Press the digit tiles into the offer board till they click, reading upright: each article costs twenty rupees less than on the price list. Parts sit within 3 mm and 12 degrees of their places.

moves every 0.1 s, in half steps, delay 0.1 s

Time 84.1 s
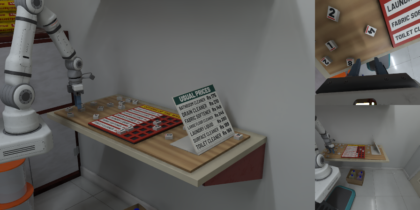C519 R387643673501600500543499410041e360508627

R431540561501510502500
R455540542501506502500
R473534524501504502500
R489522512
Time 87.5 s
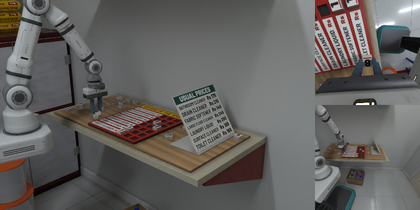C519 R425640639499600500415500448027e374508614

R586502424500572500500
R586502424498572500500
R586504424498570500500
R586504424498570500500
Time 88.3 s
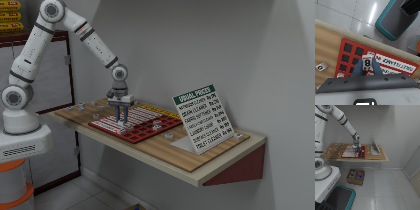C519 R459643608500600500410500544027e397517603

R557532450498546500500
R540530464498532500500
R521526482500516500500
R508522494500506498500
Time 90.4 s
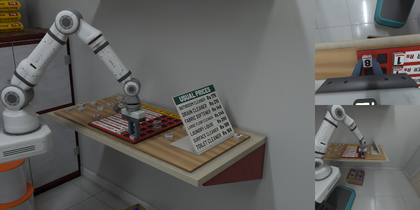C519 R470655598500600500428500570027e408526599

R500498502500498500506
hold
hold
R500498498
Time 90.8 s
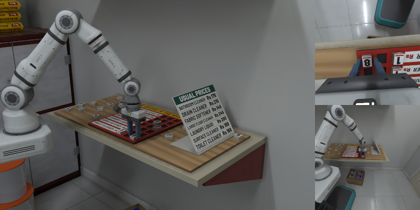C519 R470655598500600500428500569033e408526599

R500492500
R500476500500502500500
R504462501500500500514
R524458504500486500500
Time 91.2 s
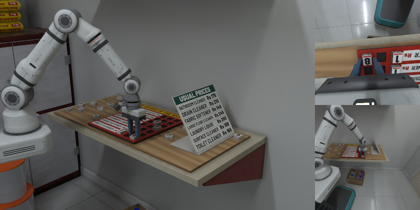C519 R470650598500600500428500569033e406524599

R551464508500468502500
R581476514500452502500
R599488516500442500500
R607498518500436500500
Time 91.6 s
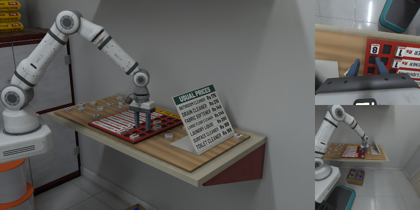C519 R485645601500600500410500544047e412529600

R607504518500436500500
R595518517500442500500
R579528513500452498500
R555532509500466498500
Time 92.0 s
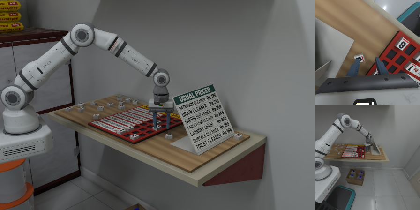C519 R504648604499600500400499504047e424543602

R534528506500480498500
R514518503
R504508501
hold
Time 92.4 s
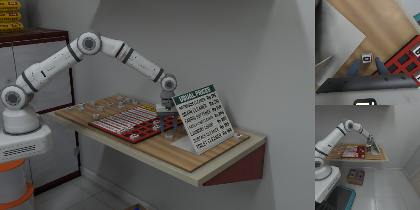C519 R509652605500600500400500495047e428548603

R498502500500500500500
hold
hold
R500514498
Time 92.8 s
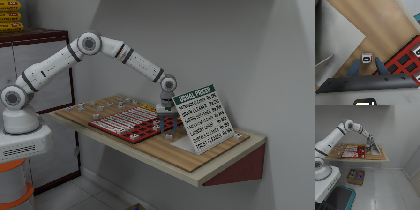C519 R509653605500600500400500495047e428548603

R500528498500498500500
R500528498
R500516500500500500477
R498506500
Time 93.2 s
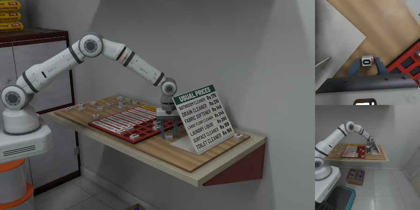C519 R509657604500600500400500495046e430550602

hold
R500502500
hold
hold
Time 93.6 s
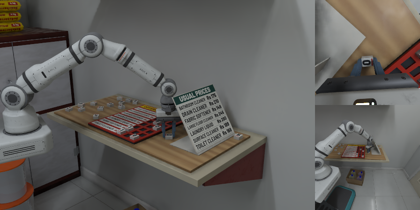C519 R509658604500600500400500495033e430550602

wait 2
R500480500
R498460501500496500500
R482446508498482500500
R461450517498464500500
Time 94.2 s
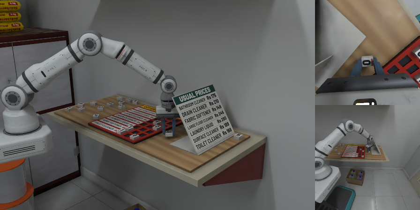C519 R508651605500600500401500490033e427546603

R443462529500446500500
R432476535500434500500
R429494536500432500500
R435506531500438502500
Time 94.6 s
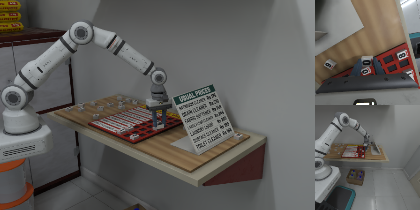C519 R495646612501600500414501449033e418535606

R449516525500450502500
R465520516500466502500
R482522508500482500500
R493520502
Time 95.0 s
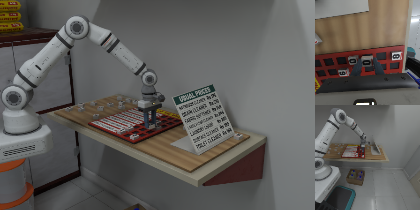C519 R487650615500600500430500428033e415532608

R500514502
R500508500
R500504500
hold
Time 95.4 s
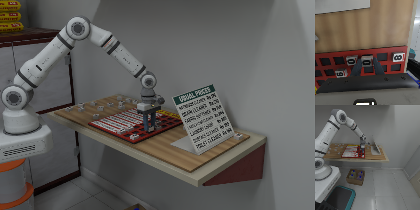C519 R487652616500600500430500428033e416533608

hold
hold
R500506500
R502512500
R502522500
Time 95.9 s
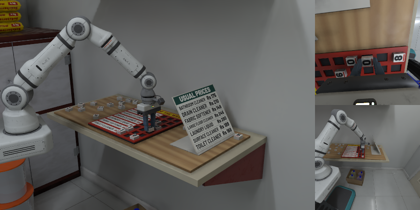C519 R487653616500600500430500428033e416534608

R500528500
R499530498
R500532500
R500516500
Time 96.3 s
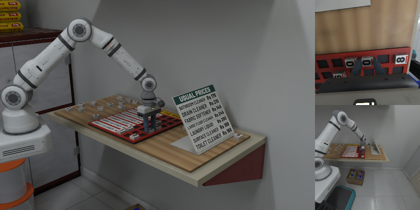C519 R487655616501600500430500428033e418535608

R500500500
R498496500
hold
hold
R500496500500500500510
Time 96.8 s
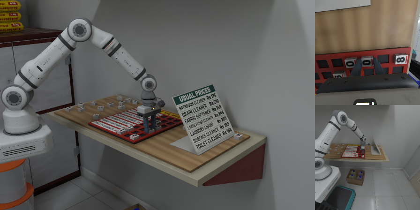C519 R487655616500600500430500428033e417535608

R500498500500500500506
hold
hold
R500498500
R498492500
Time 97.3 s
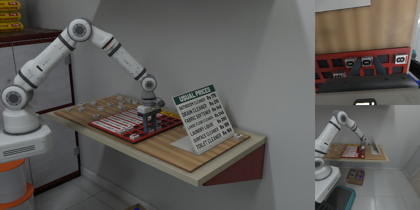C519 R487655616500600500430500428039e417535608

R498476500
R504460501500498500503
R523456508500494500500
R547462518500488500500
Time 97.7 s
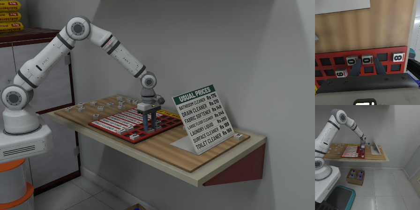C519 R488649616500600500431500428039e415532608

R574474526500482500500
R589486532500478500500
R594494535500476500500
R596498536500474500500
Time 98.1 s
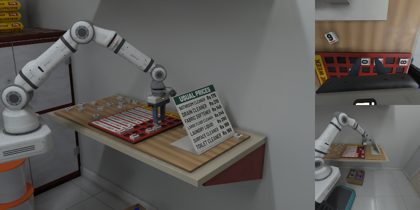C519 R503644621500600500441500419042e424543611

R596502536500474500500
R597510534500476500500
R587520532500478498500
R574530526500482498500
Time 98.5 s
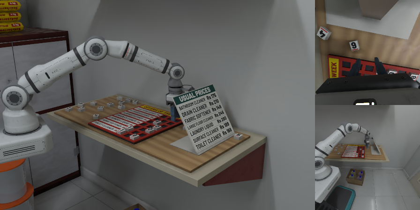C519 R523646628499600500457500410042e436565615

R551530519500488498500
R531528510500492498500
R514516503
R504508501
